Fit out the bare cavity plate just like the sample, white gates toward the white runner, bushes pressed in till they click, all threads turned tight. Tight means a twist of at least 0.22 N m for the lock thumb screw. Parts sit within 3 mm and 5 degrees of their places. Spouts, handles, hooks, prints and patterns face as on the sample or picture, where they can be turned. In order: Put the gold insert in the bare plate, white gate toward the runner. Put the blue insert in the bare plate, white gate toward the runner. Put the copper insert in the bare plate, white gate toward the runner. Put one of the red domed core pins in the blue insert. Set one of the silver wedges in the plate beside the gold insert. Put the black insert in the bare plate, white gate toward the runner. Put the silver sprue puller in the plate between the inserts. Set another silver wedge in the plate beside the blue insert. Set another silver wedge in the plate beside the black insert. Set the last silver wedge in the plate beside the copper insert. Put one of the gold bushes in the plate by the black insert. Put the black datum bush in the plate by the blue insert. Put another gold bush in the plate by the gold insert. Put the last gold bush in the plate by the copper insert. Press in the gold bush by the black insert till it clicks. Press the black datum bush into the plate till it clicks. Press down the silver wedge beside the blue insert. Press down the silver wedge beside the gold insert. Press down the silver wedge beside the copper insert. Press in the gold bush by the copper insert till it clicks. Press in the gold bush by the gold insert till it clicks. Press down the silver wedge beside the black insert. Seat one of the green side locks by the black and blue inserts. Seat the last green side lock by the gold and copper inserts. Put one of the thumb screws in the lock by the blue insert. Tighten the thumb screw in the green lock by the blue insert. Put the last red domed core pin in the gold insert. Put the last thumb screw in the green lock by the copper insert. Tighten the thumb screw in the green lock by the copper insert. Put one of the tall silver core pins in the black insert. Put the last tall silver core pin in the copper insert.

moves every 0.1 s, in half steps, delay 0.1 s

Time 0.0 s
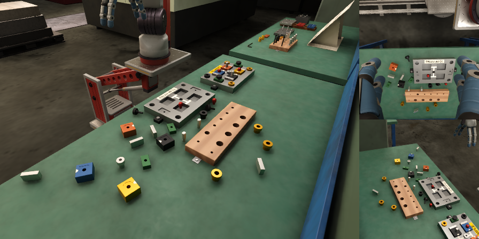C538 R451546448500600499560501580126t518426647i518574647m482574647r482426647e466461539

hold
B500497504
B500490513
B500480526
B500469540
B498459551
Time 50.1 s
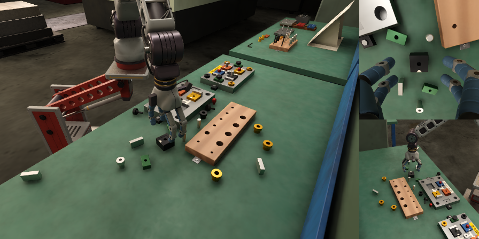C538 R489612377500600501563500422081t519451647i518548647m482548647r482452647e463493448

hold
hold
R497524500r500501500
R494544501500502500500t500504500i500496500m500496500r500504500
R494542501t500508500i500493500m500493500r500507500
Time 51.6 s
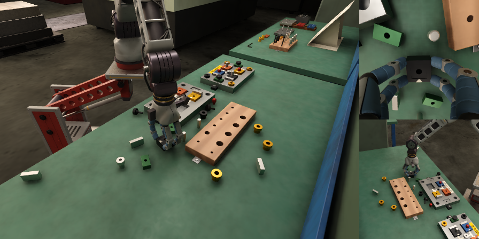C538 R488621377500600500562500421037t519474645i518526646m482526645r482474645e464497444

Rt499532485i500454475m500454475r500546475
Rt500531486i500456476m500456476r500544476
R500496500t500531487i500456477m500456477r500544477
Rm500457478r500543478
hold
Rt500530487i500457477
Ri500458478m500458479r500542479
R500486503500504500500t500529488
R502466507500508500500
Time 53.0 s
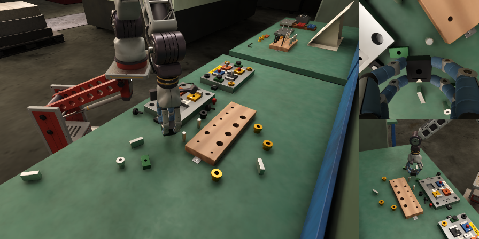C538 R491611385500600499519500402037t519473645i518526646m482526646r482473646e463489452

R513492547502596501500
R514492545500596500500
R516494546500596500500
R515494548500596500500
R515498548500596500500
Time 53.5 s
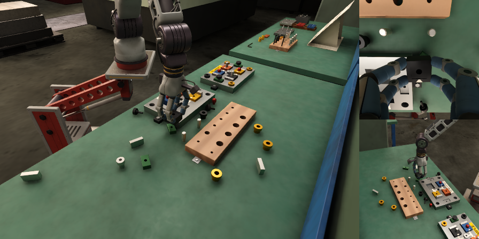C538 R495609398500600500435500424037t519473645i518526646m482526646r482473646e464484460

R513498547500596500500
R514498545502596501500
R516496546502596501500
R515498548499596502500
R515498551499594502500
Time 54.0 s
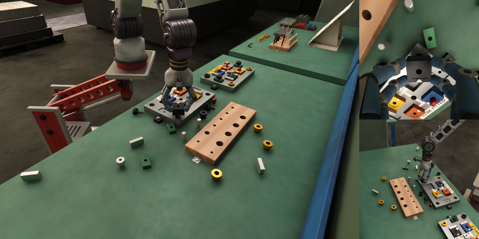C538 R499610412500600500401500512037t519473645i518526646m482526646r482473646e466479469

R517498555500590500500
R515500553500570500500
R513506544500540500500
R509508529500516500500
hold
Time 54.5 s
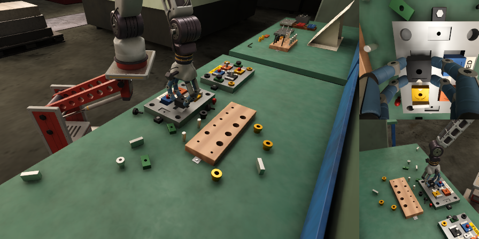C538 R503611423500600500419500559037t519473645i518526646m482526646r482473646e468477474

hold
hold
hold
R500498500500502500500
R500500500
hold
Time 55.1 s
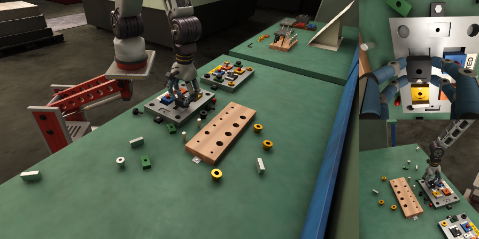C538 R503611424500600500420500560037t519473645i518526646m482526646r482473646e468477474

hold
hold
R500500500
R497504500499500502500
R497508500
R499510502
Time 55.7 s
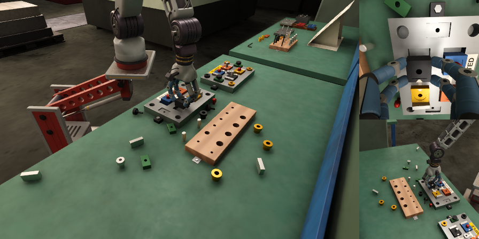C538 R503612424499600499420500560037t519473645i518526646m482526646r482473646e468477474

R499510502
R499508502
R500508500
R500508500
R500508500
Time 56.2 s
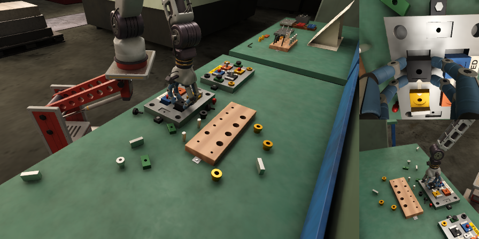C538 R503615424499600499420500560037t519473645i518526646m482526646r482473646e470478472

R499510502
hold
R500502500
hold
hold
R500502500499500502500t500521493i500468487m500468487r500531488
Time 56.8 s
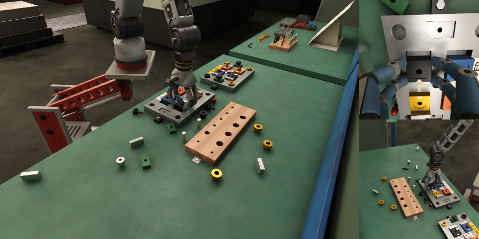C538 R503617424499600499420500560037t519473645i518526646m482527646r482473646e470479471

Rt500506499i500490498m500490498r500510498
Rt500499500i500500501m500500501r500500501
R500500500i500501500m500501500
R500496500r500499500
R500488500t500500499i500500499m500500499
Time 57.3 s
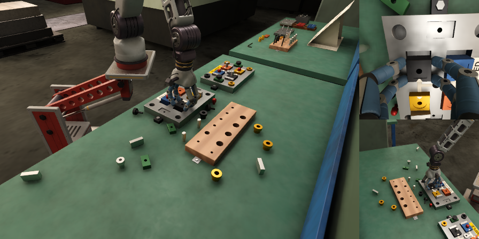C538 R503617424499600499420500560042t519471646i518529647m482529646r482472646e470479471

R498470496t500497499i500502499m500502499r500498499
R492454487502500501500t500492501i500508500m500508500r500492500
R473450456506504502500t500492501i500509500m500509500r500491500
R454456424510506500500i500507501m500507501r500493501
R442472403516508499500t500497501
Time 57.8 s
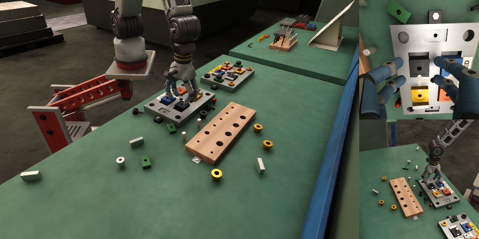C538 R499607418498600501421498562056t519464646i518536646m482536646r482464646e464477471

R437488397520510497500
R435498393520508493500
R435500393518506489500
R435502393517502487500
R433502394515498483500
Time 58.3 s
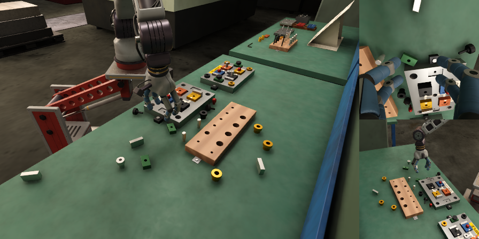C538 R482605390505598519425491566061t519461647i518538647m482538647r482462647e455490450

R433502394511496481500
R435502396509494481500
R437506400505494484500
R440512406502494487500
R457524434501496491500
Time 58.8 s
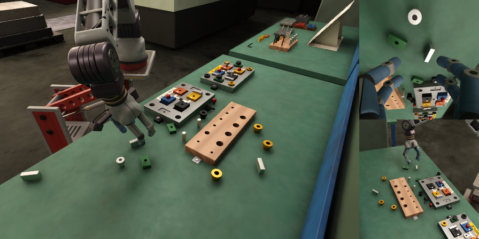C538 R466605365518594528422497562061t519461647i518538647m482538647r482462647e445506433

R479534465
R493522485
R498508496
hold
hold
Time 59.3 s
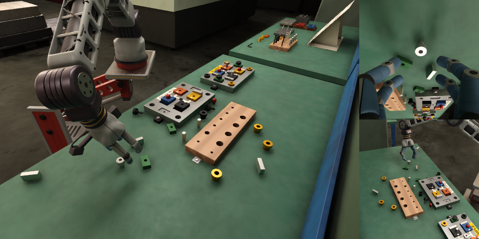C538 R460610356522593529420499560061t519461647i518538647m482538647r482462647e441518425

R499524502t500502500i500498500m500498500r500502500
R495546504498500499500t500505500i500495500m500495500r500505500
R495544504t500509500i500491500m500492500r500509500
R497522500t500510500i500489500m500489500r500511500
R500510500t500511500i500489500m500488500r500511500
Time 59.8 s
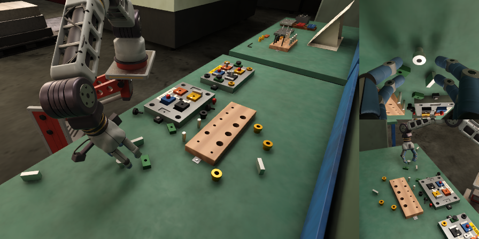C538 R459617356522593529420500560052t519466647i518534647m482534647r482466647e441520424

Rt500511500i500488500m500488500r500512500
Rt500511500i500488500m500488500r500512500
Rt500506500i500494500m500495500r500506500
Rt500506500i500494500m500495500r500506500
Rt500508497i500488496m500490497r500510496
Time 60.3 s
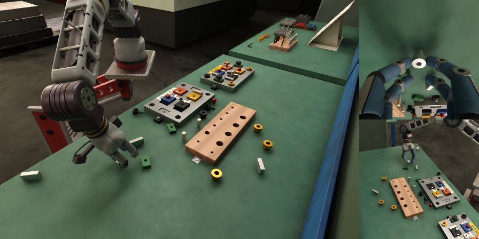C538 R459618356522593528420500560021t519482647i518519647m482518647r482482647e441520424

Rt500522489i500469484m500471485r500529485
Rt500531482i500457472m500461475r500538475
R502496501t500524488i500464480m500478487r500522487
R502476504t500521489i500468483m500483490r500517490
R506454512t500519491i500470485m500484492r500516492
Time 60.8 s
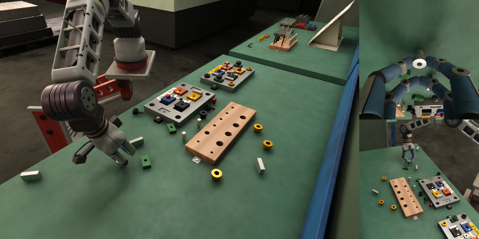C538 R459618356522593528420500560017t519485646i518517647m482505642r482495642e441520424

R521436540i500471485m500485492r500515492
R538434570t500519491
R550446594i500471486m500485492r500514492
R558468607m500486492
R559484612
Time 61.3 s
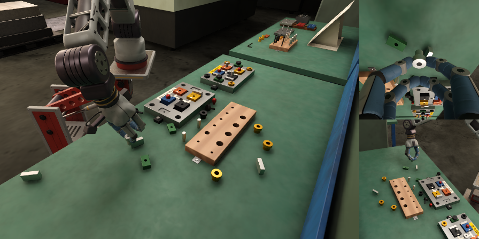C538 R466604370522593528420501561017t519484646i518517647m482506642r482495642e444502436

R559492612502500501500
R561496614
R561498614
R559498612
R559498612
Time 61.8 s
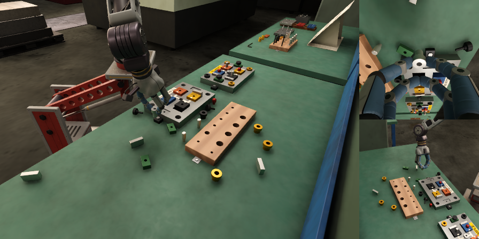C538 R484602404522593528420500561017t519484646i518517647m482506642r482495642e453482458

R559500612
R560502611
R558508607500500500500
R551518599
R535532568
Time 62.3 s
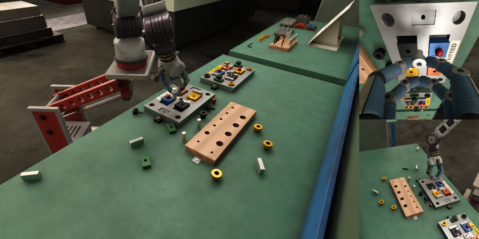C538 R499603431521594528420500560017t519484646i518517647m482506642r482495642e458475472

R518538536
R506526512
hold
hold
hold
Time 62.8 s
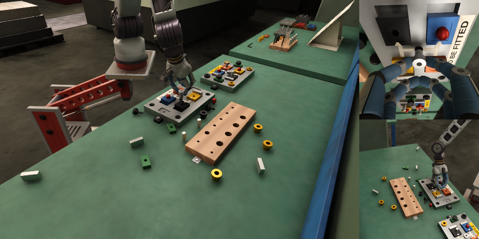C538 R504609441522593528420500560017t519484646i518517647m482506642r482495642e463476473

R500500500
R501506498
R500510497503500500500
R500510497
R498510499
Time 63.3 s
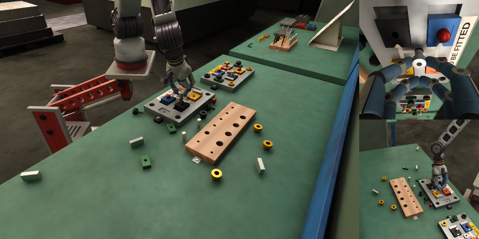C538 R504611440522593530420499560017t519484646i518517647m482506642r482495642e463476471

R500512500
R500512500
R500512500
R500510500
R500510500
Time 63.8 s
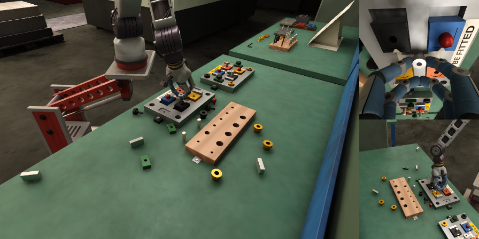C538 R504614440522593530420499561017t519484646i518517647m482506642r482495642e464478469

R500512500
R500510500
hold
R500500500i500470484m500484491r500516491
hold
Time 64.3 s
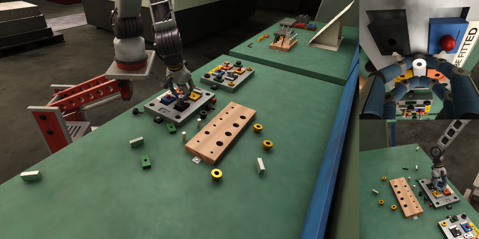C538 R504615440522593529420499560017t518484646i518517647m482506642r482495642e465479468

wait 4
Rt500510496i500484494m500492496r500508496
Rt500501500i500499500m500499500r500501500
Rt500499500i500501500m500501500r500499500
hold
R500496500t500499500r500500499
R500486500i500500499m500501500r500499500
R496468495500498500500t500495499i500504499m500505500r500495500
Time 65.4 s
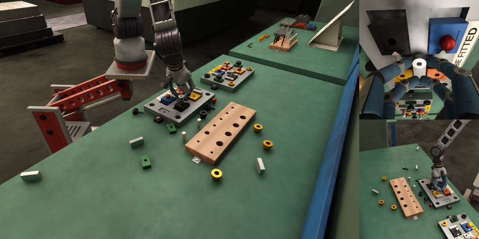C538 R504615440522593529420499561022t518482647i518520647m482508643r482493642e465479468

R489454485497494500500t500491500i500508500m500513502r500486503
R472452457490482497500t500489500i500511500m500518503r500481503
R453460429482470494500t500489500i500511500m500519503r500480503
R442474413476458495500t500489500i500511500m500517502r500483502
R442488410475448497500t500489500i500512500m500515501r500485501
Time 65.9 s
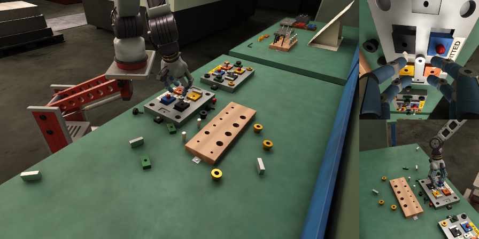C538 R496604429520595524412507546047t518468646i518531646m482527646r482473646e457475472

R440496409474444498500t500489500i500512500m500514500r500486500
R440500409474442501500t500489500i500512500m500513500r500487500
R440500409476442502500t500492500i500509500m500510500r500490500
R440500409479442505500i500505500
R440502409481440509500m500503500r500497500
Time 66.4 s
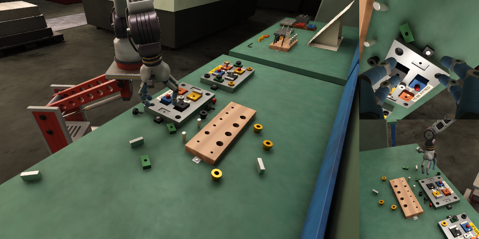C538 R482603406512599511401512498077t518453646i518546646m482545647r482455646e453477466

R442508410483442510500
R442520413486450509500
R447532419490460507500
R466544445494474505500
R482546474
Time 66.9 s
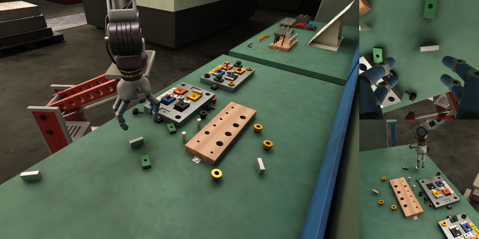C538 R464608381501600501414501449081t518452646i518548646m482548647r482452646e450487451

R496530492499498502500
R500510497
hold
hold
R498524503t500504500i500496500m500496500r500504500
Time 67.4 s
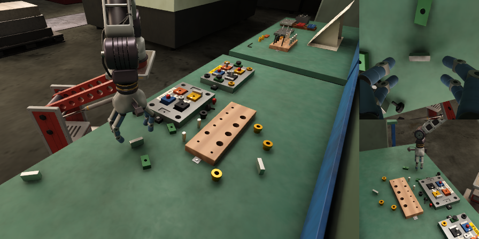C538 R463613379500600500415500447081t518452646i518548646m482548647r482452646e450489449

R494544505t500508500i500493500m500493500r500507500
R494542505t500511500i500490500m500490500r500510500
R498524503t500510500i500489500m500489500r500511500
R500512500t500510500i500488500m500488500r500512500
R500504500t500510500i500488500m500488500r500512500
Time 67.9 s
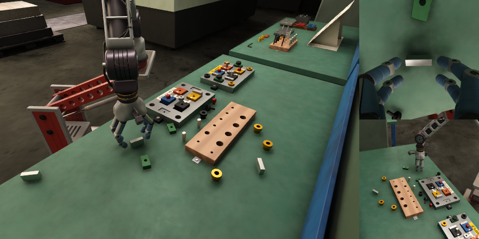C538 R462621379500600500415500447054t518465647i518535646m482535647r482465646e450492445

Rt500511500i500488500m500488500r500512500
Rt500511500i500489500m500489500r500511500
Rt500511497i500484496m500484496r500515496
Rt500526489i500462482m500466483r500534483
Rt500539478i500445464m500454468r500546468
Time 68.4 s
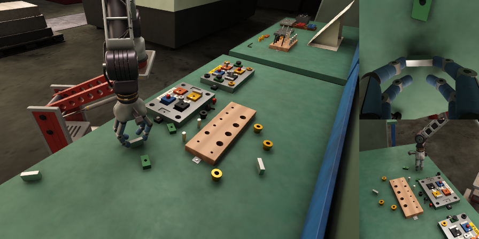C538 R462621380500600500415500447039t518473647i518528647m482516644r482483644e450492445

Rm500466476r500534476
R500494500t500540479i500445465m500471481r500529481
R502474504500496500500t500539480i500446466m500472482r500528482
R506452512498486499500i500446467m500473482r500527482
R515444533498456499500t500537482i500447469m500474483r500526483
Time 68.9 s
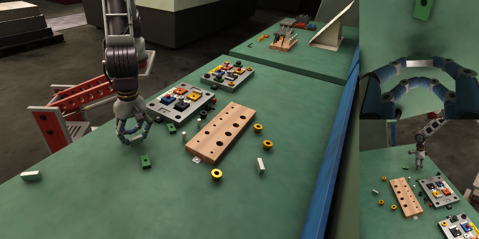C538 R463616381500600500418500443037t518475646i518528646m482505639r482495639e450489449

R524448555500424500500t500536483i500449471m500475484r500525484
R528464570500406500500t500535484i500450472m500476485r500524485
R530478574500400500500t500534484i500450473m500477486r500523486
R532490575500396500500i500451473
R532494575502396501500t500533485i500452475m500478487r500522487
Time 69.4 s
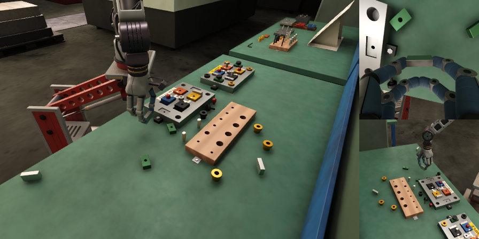C538 R469608396500600499478499402037t518475646i518528646m482505640r482495640e452480461

R532498575502396501500
R531500577501396498500t500532486i500453476m500479488r500521488
R532500578501402498500i500454476
R531500577503412500500t500531487i500454477m500480488r500520488
R526506563502442501500i500455477m500481488r500519488
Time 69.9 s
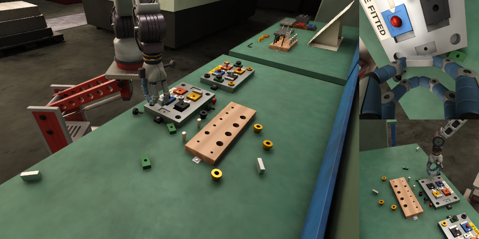C538 R478608417500600499566499425037t518475646i518528647m482505640r482495640e455473473

R519510546500472500500t500530487i500456478m500481489r500519489
R511508525
R504502508501498498500t500529488i500457479m500482490r500518490
hold
R498498499m500483490r500517490
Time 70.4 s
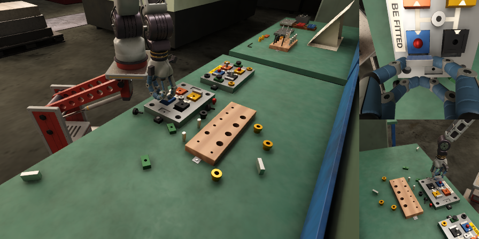C538 R482609426500600499580500440037t518475646i518528647m482505640r482495640e457472478

Ri500457480
R498504499504502498500
R498510499505502496500
R498512499
R500510500
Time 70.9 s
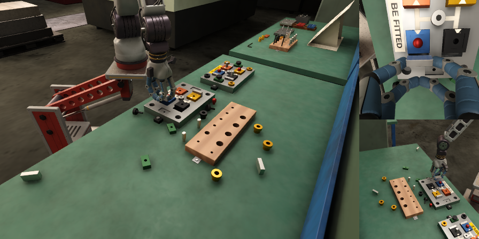C538 R481611425502600502579500439037t518475646i518528647m482505640r482495640e456472476

R500510500
R499510502
R499512502
R500512500
R501510498
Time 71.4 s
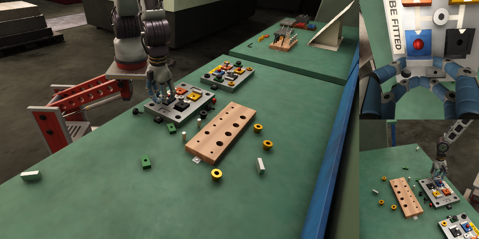C538 R481614426502600502579500439037t518475646i518528647m482505640r482495640e457474474

R500510500
R500508500
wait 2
Rt500522492i500467487m500487493r500513493
Rt500508498i500488497m500495498r500505498
R501502498500502500500t500499500i500500501m500500501r500500501
R500500500i500501500m500501500r500499500
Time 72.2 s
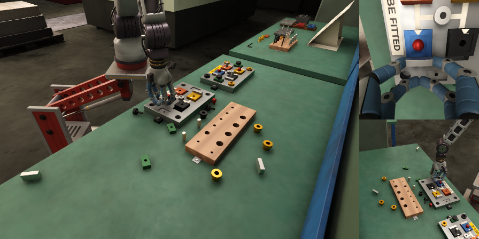C538 R481616426502600502579500439039t518473646i518528647m482506641r482494641e458475472

R500496500500500500500i500501500
R500486500500498500500t500500499m500500499r500500499
R498468496t500498500i500502500m500502500r500498500
R491452489500498500500t500493500i500506499m500511502r500489502
R466450462500496500500t500490500i500509499m500521504r500479504
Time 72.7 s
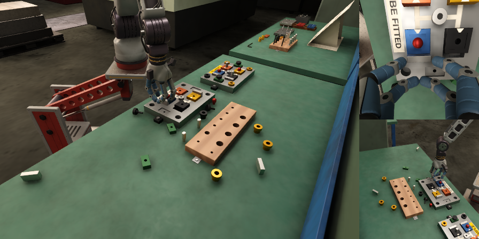C538 R481611425502600502580500439044t518471646i518531647m482508641r482492641e457473475

R438458432500490500500t500489500i500510499m500525504r500475504
R421474415498484499500t500489500i500511500m500523503r500476503
R417490410498478499500t500489500i500511500m500519501r500481501
R416498409499474502500t500490500i500511500m500516501r500484501
R416500409499472502500t500494500i500507500
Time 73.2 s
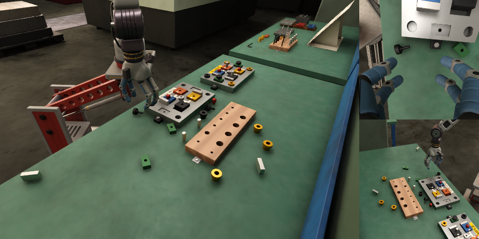C538 R463603405502600501587499451077t518453646i518546647m482540646r482459646e448473472

R416500409497472500500t500498500i500502500
R417500407497472500500t500501500i500499500
R416500409497472500500t500502500i500498500
R416502409497472500500
R416502409499472502500
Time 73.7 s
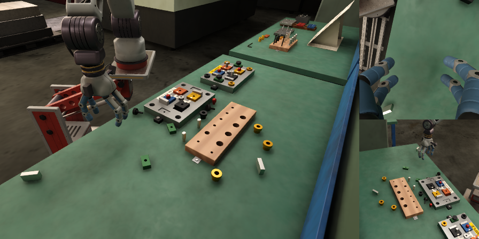C538 R439603381502600501597498476083t518451646i518550647m482548647r482452647e438482457

R417500407499472502500
R417500407499472502500
R416502409497472500500
R416502409497472500500
R416504409499474502500
